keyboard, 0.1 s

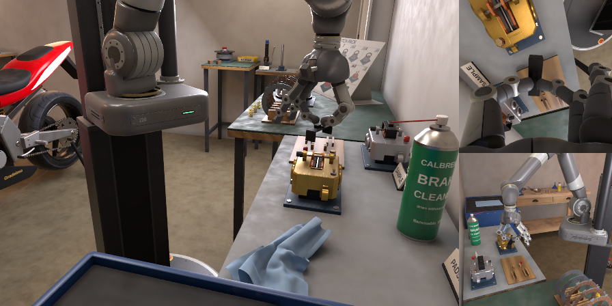R 222 240 832, 1 100 0, -74 1 68, 4, tips 0 -16 158, 30 104 172, 0 12 160, -30 100 174. Base. Camera 357, 0 36 93, 100 -1 0

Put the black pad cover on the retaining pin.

> a1 r2 s4 q3 x4
